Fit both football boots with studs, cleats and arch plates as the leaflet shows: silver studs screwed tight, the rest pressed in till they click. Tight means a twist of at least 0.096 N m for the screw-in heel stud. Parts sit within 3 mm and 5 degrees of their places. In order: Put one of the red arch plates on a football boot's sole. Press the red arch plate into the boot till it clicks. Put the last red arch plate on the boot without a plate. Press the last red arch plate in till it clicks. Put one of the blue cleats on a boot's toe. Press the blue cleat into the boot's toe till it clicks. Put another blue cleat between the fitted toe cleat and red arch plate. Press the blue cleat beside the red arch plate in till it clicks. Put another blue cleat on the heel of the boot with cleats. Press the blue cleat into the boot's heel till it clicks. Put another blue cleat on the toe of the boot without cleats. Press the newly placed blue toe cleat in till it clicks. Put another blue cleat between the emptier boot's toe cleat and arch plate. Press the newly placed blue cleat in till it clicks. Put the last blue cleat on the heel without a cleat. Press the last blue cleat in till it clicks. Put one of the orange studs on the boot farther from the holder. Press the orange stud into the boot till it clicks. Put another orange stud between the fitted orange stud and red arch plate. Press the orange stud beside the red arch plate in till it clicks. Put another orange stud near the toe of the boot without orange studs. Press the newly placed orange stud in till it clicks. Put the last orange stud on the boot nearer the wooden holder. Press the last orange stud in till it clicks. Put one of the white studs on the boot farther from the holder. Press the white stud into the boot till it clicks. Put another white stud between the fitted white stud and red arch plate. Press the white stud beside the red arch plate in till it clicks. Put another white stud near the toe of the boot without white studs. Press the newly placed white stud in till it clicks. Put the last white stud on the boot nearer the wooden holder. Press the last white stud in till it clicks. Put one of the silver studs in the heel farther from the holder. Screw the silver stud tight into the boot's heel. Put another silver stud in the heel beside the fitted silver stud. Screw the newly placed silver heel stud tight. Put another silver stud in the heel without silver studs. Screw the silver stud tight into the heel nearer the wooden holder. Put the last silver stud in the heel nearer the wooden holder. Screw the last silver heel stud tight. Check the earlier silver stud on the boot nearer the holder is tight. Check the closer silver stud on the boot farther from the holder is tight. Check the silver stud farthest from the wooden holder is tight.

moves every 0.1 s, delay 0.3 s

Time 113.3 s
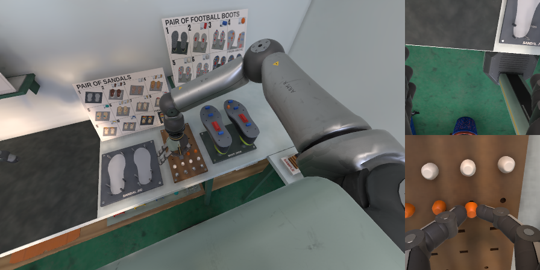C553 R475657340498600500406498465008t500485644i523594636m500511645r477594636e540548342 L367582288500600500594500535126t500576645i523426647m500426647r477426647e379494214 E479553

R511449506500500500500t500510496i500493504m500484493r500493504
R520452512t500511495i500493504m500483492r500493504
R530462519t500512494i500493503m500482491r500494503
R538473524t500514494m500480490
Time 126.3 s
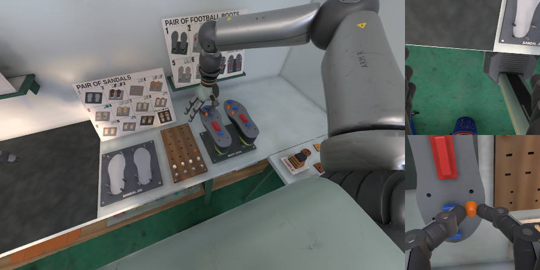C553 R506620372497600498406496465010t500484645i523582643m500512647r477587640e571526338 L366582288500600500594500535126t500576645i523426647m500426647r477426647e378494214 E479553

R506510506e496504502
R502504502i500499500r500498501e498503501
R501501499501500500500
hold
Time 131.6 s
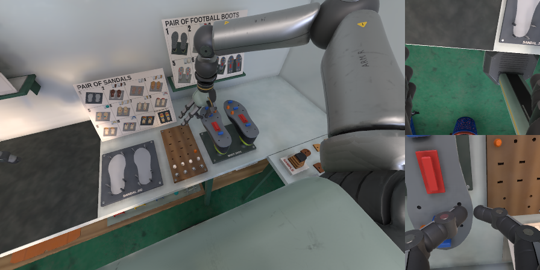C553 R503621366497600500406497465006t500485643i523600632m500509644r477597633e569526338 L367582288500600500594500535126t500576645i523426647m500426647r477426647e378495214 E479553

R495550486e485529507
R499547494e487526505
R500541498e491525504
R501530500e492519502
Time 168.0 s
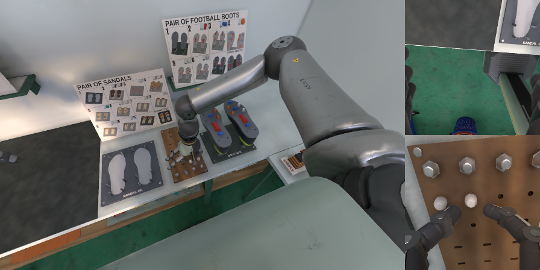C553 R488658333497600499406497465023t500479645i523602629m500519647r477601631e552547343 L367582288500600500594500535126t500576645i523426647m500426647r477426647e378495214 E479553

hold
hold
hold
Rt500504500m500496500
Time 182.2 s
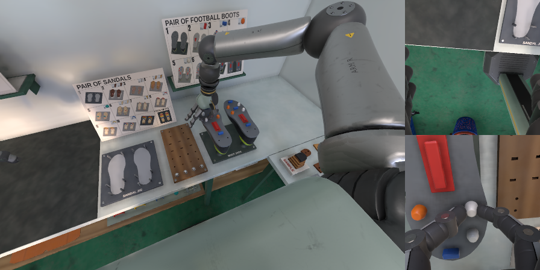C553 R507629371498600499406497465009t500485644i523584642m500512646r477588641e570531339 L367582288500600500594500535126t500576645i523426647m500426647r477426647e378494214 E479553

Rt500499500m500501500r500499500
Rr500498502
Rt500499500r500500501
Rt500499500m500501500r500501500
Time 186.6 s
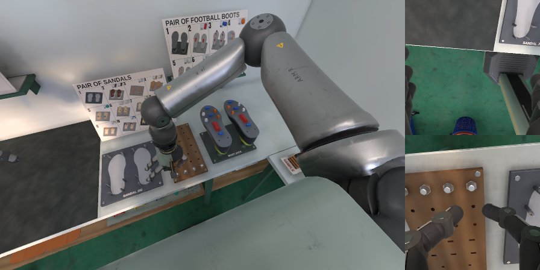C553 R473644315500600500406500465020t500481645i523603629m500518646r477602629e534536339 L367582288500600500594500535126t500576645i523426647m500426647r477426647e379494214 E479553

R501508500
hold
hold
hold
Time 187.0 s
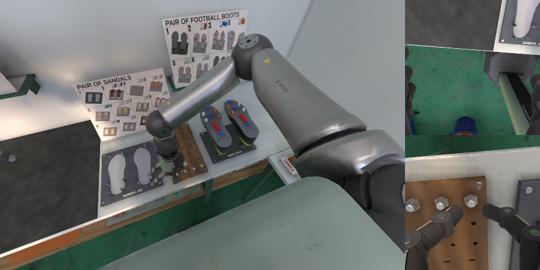C553 R473655315500600499406500465020t500481645i523603629m500518646r477602629e532545340 L367582288500600500594500535126t500576645i523426647m500426647r477426647e378494214 E479553

R502506501
R502511502
R502512501
R501509500
R501505499
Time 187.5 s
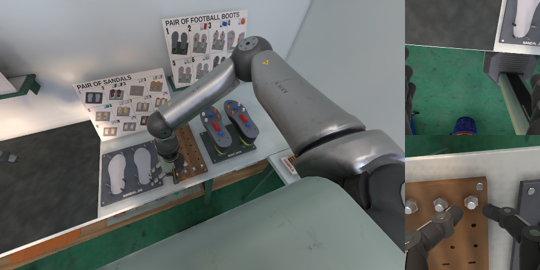C553 R473657316500600500406500465020t500481645i523603629m500518646r477602629e532546340 L367582288500600500594500535126t500576645i523426647m500426647r477426647e378494214 E479553

hold
hold
hold
Rt500503500m500497500
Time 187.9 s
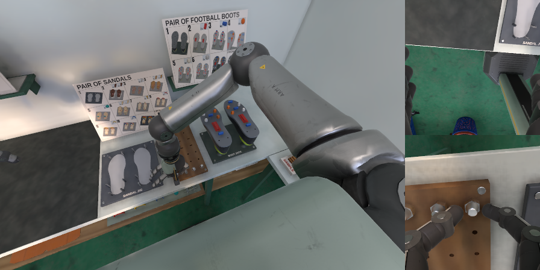C553 R473660316500600500406500465020t500481645i523603629m500518646r477602629e531549340 L367582288500600500594500535126t500576645i523426647m500426647r477426647e378494214 E479553

Rt500505500m500496500
Rm500496500
Rt500505500m500496500
Rt500501500m500499500
Rt500506498i500498501m500491497r500499502
Rt500511495i500495504m500482492r500496503
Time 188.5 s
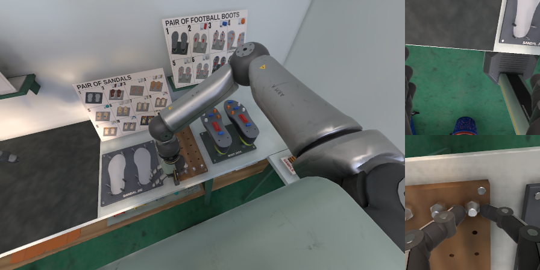C553 R473660316500600500406500465015t500483645i523603629m500516646r477602629e531549340 L367582288500600500594500535126t500576645i523426647m500426647r477426647e378494214 E479553

Rt500515493i500494505m500477489r500494505
R501495499500498500500i500494505m500480490r500494505
R501486499500495500500i500494505m500481491r500494505
R501474500501493500500t500513495i500494505m500482492r500494505
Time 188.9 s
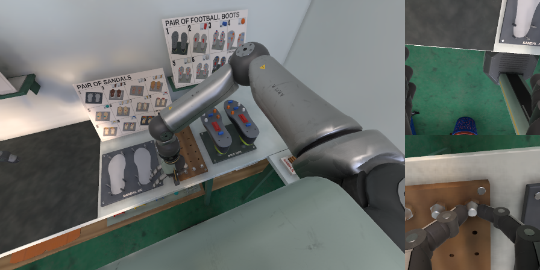C553 R473660316500600500406499465007t500487644i523600631m500511646r477600631e531549340 L367582288500600500594500535126t500576645i523426647m500426647r477426647e378494214 E479553

R502461500501492500500i500493505r500493505
R503453500500492500500t500512495i500493504r500493504
R506449501500492500500i500496503m500483492r500493504
R513450505500493500500t500510496i500495503m500484493r500493504e521465497
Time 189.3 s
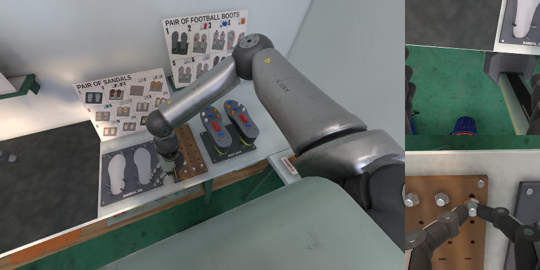C553 R473654316500600500409500459006t500487644i523594636m500511646r477594636e532545340 L367582288500600500594500535126t500576645i523426647m500426647r477426647e378494214 E479553

R522454509500493499500i500495503m500485493r500493504e528467497
R531462514500492499500i500498501r500493504e536474497
R539474518499492500500t500509496i500499501m500486494e547483498
R545485520499493500500i500499501r500496502e550491497
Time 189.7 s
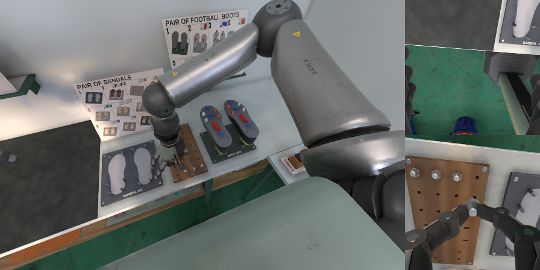C553 R476633317499600500414500448006t500488644i523588641m500511646r477586641e539530339 L367582288500600500594500535126t500576645i523426647m500426647r477426647e379494214 E479553

R548492522500493499500i500499500m500487494
R548497522501492499500i500503498
R549499522501492500500i500503498
R548500522500493500500i500499500
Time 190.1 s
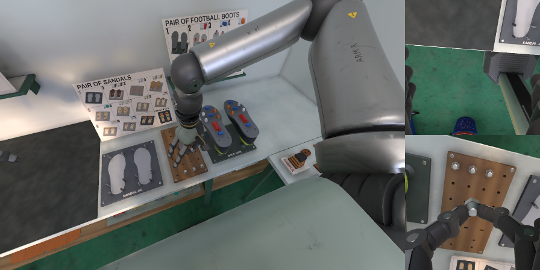C553 R494620326499600500422499438007t500487644i523585643m500511646r477579645e559521338 L367582288500600500594500535126t500576645i523426647m500426647r477426647e378494214 E479553

R549500523500493499500i500498501e545504486
R549499523500492499500e544503483
R548499522501492500500i500497501
R549500522501493500500
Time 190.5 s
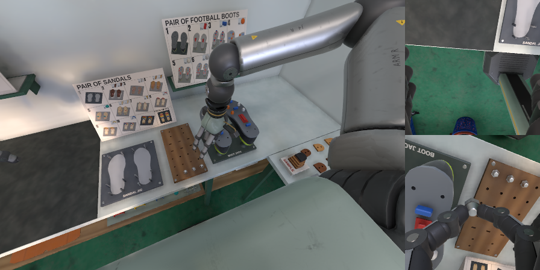C553 R513620334499600500429499430007t500487644i523586642m500512646r477578645e582523334 L366582288500600500594500535126t500576645i523426647m500426647r477426647e378494214 E479553

R548499522501493499500
R548500521500492499500i500496502
R547500521500492499500e527509481
R543501520501493499500e522508483
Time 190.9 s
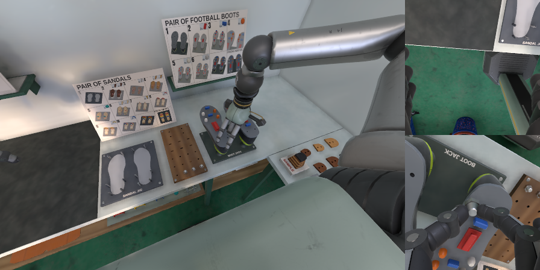C553 R534620344499600500437499422007t500487644i523582643m500512646r477578645e602527325 L366582288500600500594500535126t500576645i523426647m500426647r477426647e378494214 E479553

R537503517501492499500e517510487
R528507512501492499500e510508492
R517510507501493499500
R508508503500494499500
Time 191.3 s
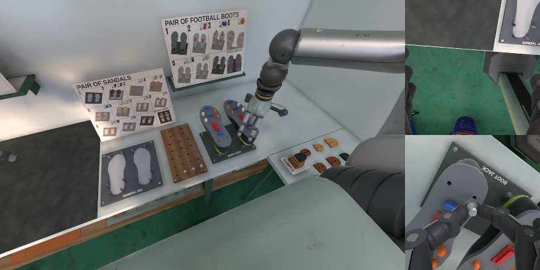C553 R556621354499600499448499415007t500487644i523578645m500512646r477578645e614532316 L366582288500600500594500535126t500576645i523426647m500426647r477426647e378494214 E479553

R502503501
R500500500501500500500
hold
hold
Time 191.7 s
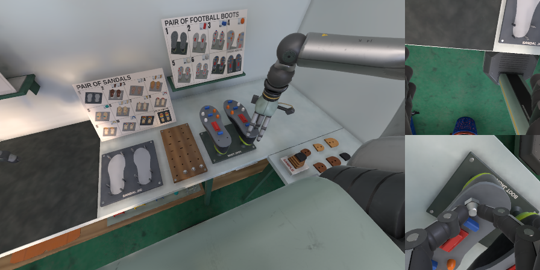C553 R563624357500600499457499410007t500487644i523578645m500512646r477578645e618535314 L366582288500600500594500535126t500576645i523426647m500426647r477426647e378494214 E479553

hold
hold
R499499499
hold
hold
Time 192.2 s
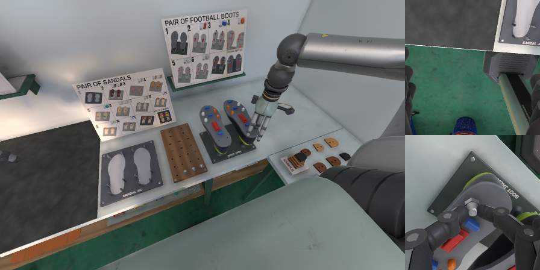C553 R563625358500600500457500410007t500487644i523578645m500512646r477578645e618536313 L366582288500600500594500535126t500576645i523426647m500426647r477426647e378494214 E479553

R500499498
hold
R500500499
R499502499
R498505499
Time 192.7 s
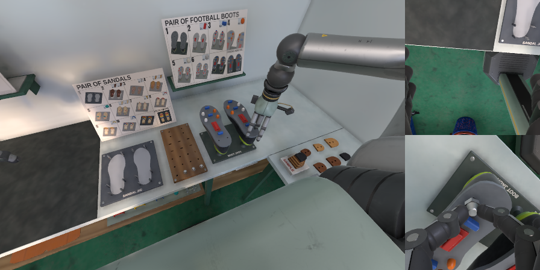C553 R562625358500600500457500410007t500487644i523578645m500512646r477578645e618535314 L366582288500600500594500535126t500576645i523426647m500426647r477426647e378494214 E479553

R499506499
R500505499
R500504499
R500504498
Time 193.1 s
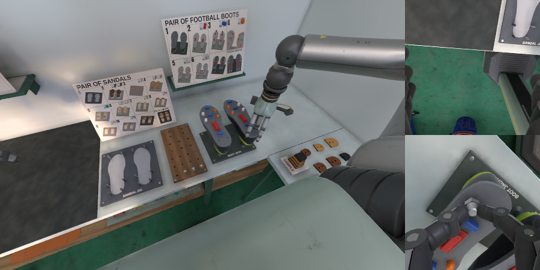C553 R562626358500600500457500410007t500487644i523578645m500512646r477578645e617536314 L366582288500600500594500535126t500576645i523426647m500426647r477426647e378494214 E479553

R500502498
Rt500511495m500486494
Rt500512495m500484494
Rt500513494m500484493
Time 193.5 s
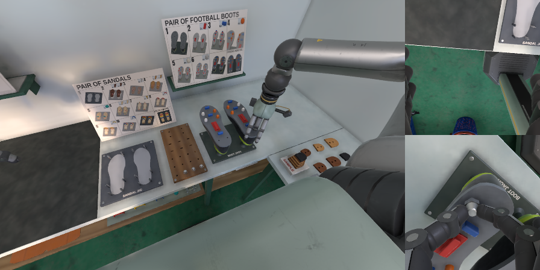C553 R562628358500600500457500410007t500487644i523578645m500511645r477578645e617536314 L366582288500600500594500535126t500576645i523426647m500426647r477426647e378494214 E479553

Rt500498501i500507496m500490497r500507496
Rt500497501i500515491m500486493r500515491
Rt500496501i500515491r500515491
Rt500498501i500515490r500515490
Rt500501501i500513490m500487494r500513490
Rt500504500i500511492r500510492
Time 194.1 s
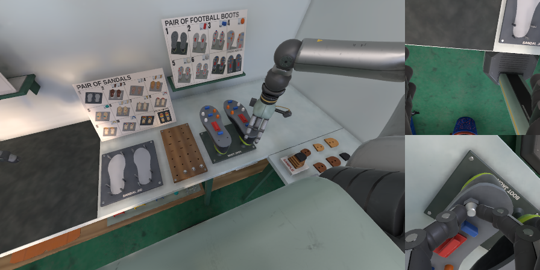C553 R562628357500600500457500410008t500485645i523583642m500510645r477584642e617536315 L366582288500600500594500535126t500576645i523426647m500426647r477426647e378494214 E479553

Rt500507499m500487494
Rt500510497
hold
hold
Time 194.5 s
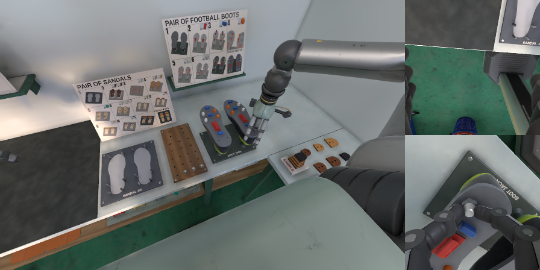C553 R562628357500600500457500410008t500482646i523599632m500508644r477599632e617536315 L366582288500600500594500535126t500576645i523426647m500426647r477426647e378494214 E479553

R501501500500520500500
R501501500500541500500
R502501500500549501500e500500500
R502501500499549501500
R502501499499549500500
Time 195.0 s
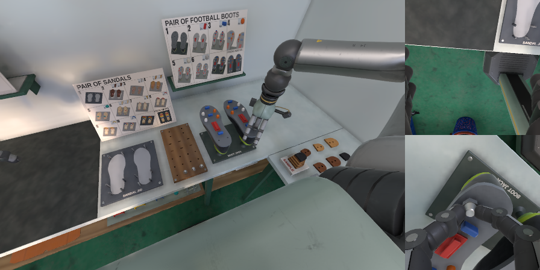C553 R562628357500600500446500416007t500484646i523604628m500509644r477603629e617537315 L366582288500600500594500535126t500576645i523426647m500426647r477426647e378494214 E479553

R502501499499550500500
R502501498500549500500e499501501
R502501498500550500500
R502501497500550501500
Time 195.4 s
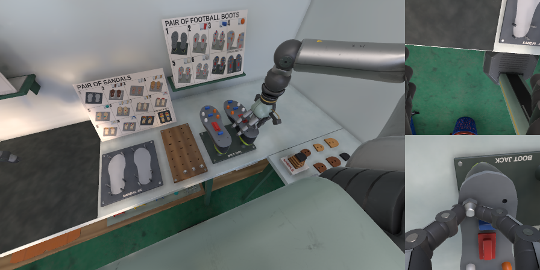C553 R562628358500600500406500465007t500484646i523604628m500509644r477603629e617537315 L366582288500600500594500535126t500576645i523426647m500426647r477426647e378495214 E479553

R502501497499550501500
R501501497499549501500e499500501
R501501497499549500500
R501501496499549500500t500502498
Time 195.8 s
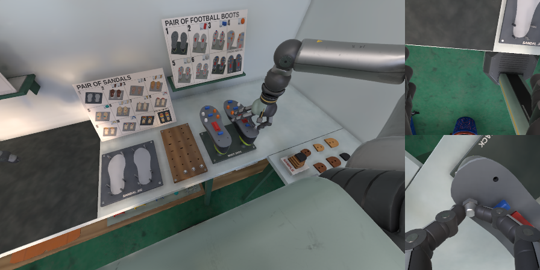C553 R562628358500600501412500547007t500484646i523604628m500509644r477603629e618538314 L366582288500600500594500535126t500576645i523426647m500426647r477426647e378494214 E479553

R500501496500549501500t500503497
R500501496500549501500t500504496e500501500
R501500496499546500500t500506496e498499502
R500500496499528500500t500508496e498499502
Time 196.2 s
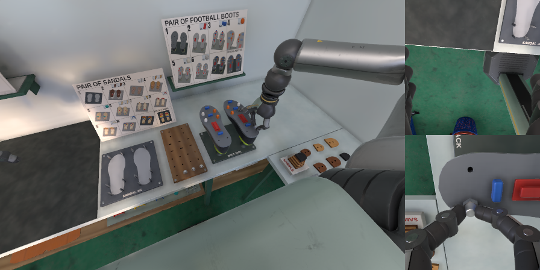C553 R562628358500600500467500594007t500484646i523604628m500509644r477603629e618539314 L366582288500600500594500535126t500576645i523426647m500426647r477426647e378494214 E479553

R500500496500510500500t500509498
R500500496500502500500
hold
Rt500500501m500489495
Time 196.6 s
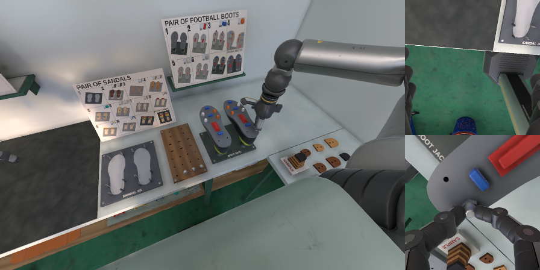C553 R562628358500600500525500597007t500484644i523604628m500509644r477603629e618539314 L366582288500600500594500535126t500576645i523426647m500426647r477426647e378495214 E479553

Rt500499500m500496499
Rm500499500
R500501497t500499499m500501500
hold
Rt500498499m500500499
Rt500496500m500502500
Rt500497500m500503500
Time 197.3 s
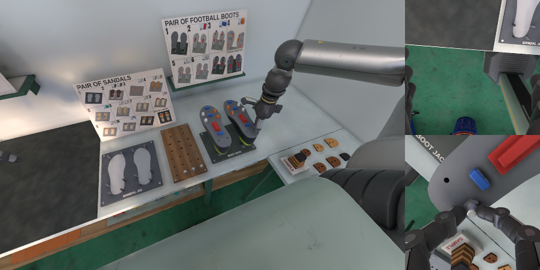C553 R562628358500600501529499596011t500484644i523604628m500512645r477603629e618539314 L366582288500600500594500535126t500576645i523426647m500426647r477426647e378495214 E479553

hold
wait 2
R500497499
R500495499500496500500m500499500
R500495499500477500500t500499500m500501500
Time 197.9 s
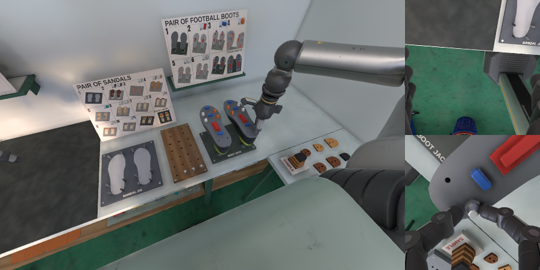C553 R562629357500600500528500596017t500481644i523604628m500515645r477603629e618540314 L366582288500600500594500535126t500576645i523426647m500426647r477426647e378495214 E479553

R500498499500457500500t500498501i500499501m500503501
R500499499500448500500
R500499499501447500500m500504501e498497501
R500499499501446500500t500499500
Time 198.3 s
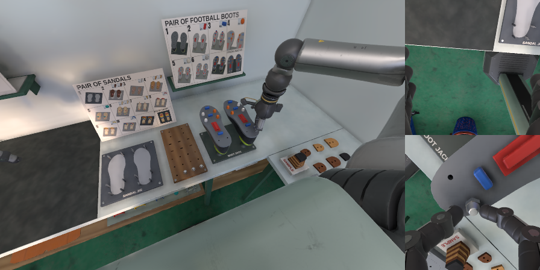C553 R562628357500600500522500598017t500481644i523604628m500515645r477603629e618539314 L366582288500600500594500535126t500576645i523426647m500426647r477426647e378495214 E479553

R500499499501446499500m500502501
R501499499500446499500e496496503
R501499499500446500500r500500501
R500499500500447500500
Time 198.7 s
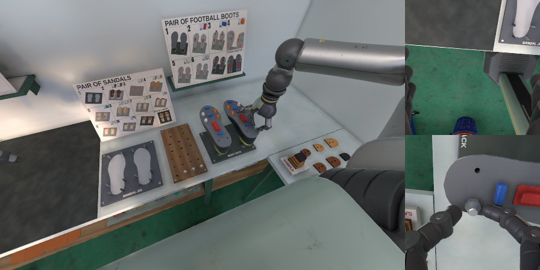C553 R562628357500600500447500585022t500479645i523603629m500519646r477603629e618539314 L366582288500600500594500535126t500576645i523426647m500426647r477426647e378495214 E479553

R500500499501446500500e498496501
R500499499501446500500
R500499499501447499500
R501499499500447499500
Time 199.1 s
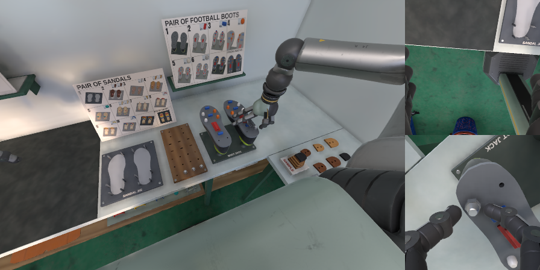C553 R562627357500600500402500519024t500479645i523603629m500520647r477604628e618538314 L366582288500600500594500535126t500576645i523426647m500426647r477426647e378495214 E479553

R500499499500446500500e497496502
R500499499501448500500
R500499499501446500500
R501500499500446500500e497496502
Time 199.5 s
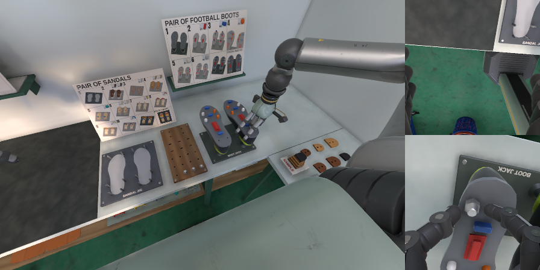C553 R562627357500600500426500432024t500479645i523603629m500520647r477602630e618537314 L366582288500600500594500535126t500576645i523426647m500426647r477426647e378494214 E479553

R501500499500446499500
R500499499501446500500
R499499499501447500500
R500499499501447500500e497495501
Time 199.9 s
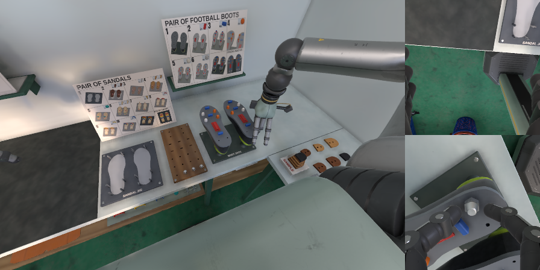C553 R562628357500600499498499400024t500479645i523603629m500520647r477601630e617536314 L366582288500600500594500535126t500576645i523426647m500426647r477426647e378495214 E479553

R498499497500446500500
R496499495500445500500
R498498498501446499500
R500499499501446499500e497495502
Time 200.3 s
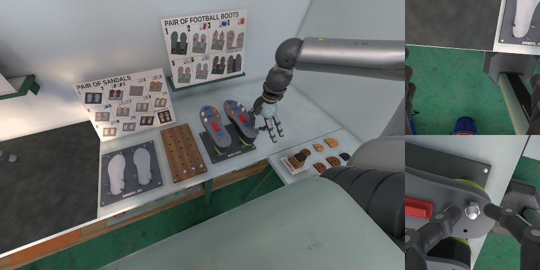C553 R563627358500600500571500430024t500478645i523603629m500520647r477601630e617535313 L366582288500600500594500535126t500576645i523426647m500426647r477426647e377494213 E479553

R501500499500446500500
R501499499500447500500
R501500499500449500500e498496501
R500502499500461500500
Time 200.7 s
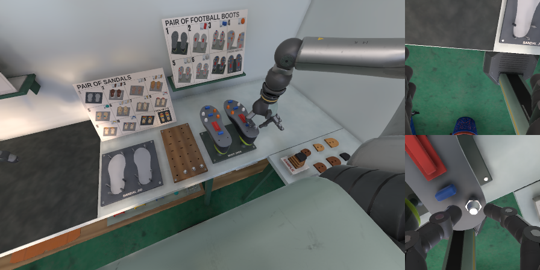C553 R562627357500600500600500495024t500479645i523603629m500520647r477601630e617533314 L366582288500600500594500535126t500576645i523426647m500426647r477426647e378494214 E479553

R500503499501475500500
R500502499501488500500
hold
R500499499500500500500
